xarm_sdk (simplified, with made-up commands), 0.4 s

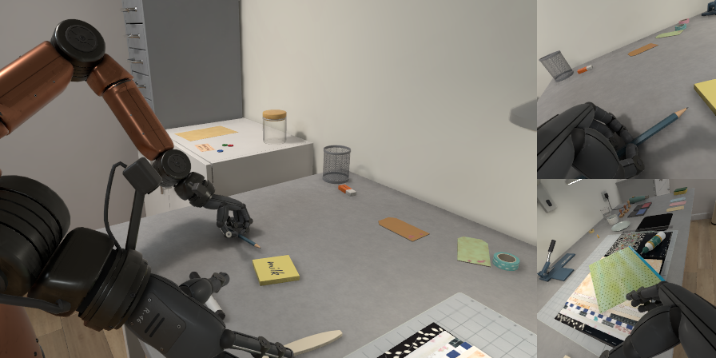R 536 -59 192, 48 73 -48, 66 -66 -36, 81, tips 13 -10 103, 18 89 104, 3 90 105, -11 90 102. L 448 425 5, 32 -35 -88, -74 -67 0, 0, tips 14 -29 90, 16 -44 92, 5 -37 57, -9 -35 50. Camera 583 -371 454, -8 93 -36, 100 8 -1
right.set_servo_cartesian([535.7, -59.2, 191.6, -143.3, -53.0, 13.9])
right.set_gripper_position(850)
right.move_thumb(12.5, -10.3, 103.3)
right.move_index(17.8, 89.0, 104.3)
right.move_middle(3.3, 89.6, 105.3)
right.move_ring(-10.6, 89.9, 102.2)
left.set_servo_cartesian([448.4, 424.9, 5.0, 179.9, -28.5, -47.6])
left.set_gripper_position(0)
left.move_thumb(14.5, -28.9, 90.3)
left.move_index(15.7, -44.4, 91.8)
left.move_middle(5.4, -36.6, 56.6)
left.move_ring(-8.6, -34.9, 50.0)

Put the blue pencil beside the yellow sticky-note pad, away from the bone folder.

left.set_servo_cartesian([447.4, 424.9, -3.3, 179.9, -28.5, -47.6])
left.move_thumb(14.8, -31.8, 89.1)
left.move_index(15.8, -41.6, 90.3)
left.move_middle(5.3, -36.6, 56.9)
left.move_ring(-8.6, -34.9, 49.9)
